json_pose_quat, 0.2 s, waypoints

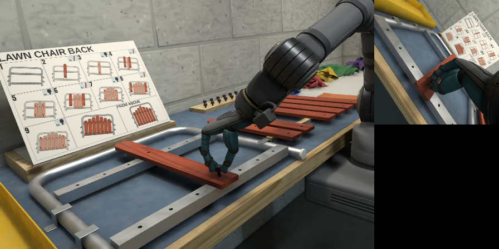R 182 491 61, 10 3 -99, 96 28 11, 8, tips 12 30 104, 20 49 105, 5 51 105. Base. Camera -169 863 289, 73 -63 -27, -67 -73 -10
{"arm": {"position": [0.182, 0.491, 0.061], "rotation": [0.033, 0.601, 0.798, 0.041], "gripper": 0.008, "thumb": [0.012, 0.030, 0.104], "index": [0.020, 0.049, 0.105], "middle": [0.005, 0.051, 0.105]}, "base": [0.000, 0.000, 0.000]}

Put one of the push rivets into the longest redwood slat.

{"arm": {"position": [0.181, 0.491, 0.055], "gripper": 0.000, "thumb": [0.013, 0.039, 0.101], "index": [0.019, 0.045, 0.104], "middle": [0.005, 0.046, 0.103]}}
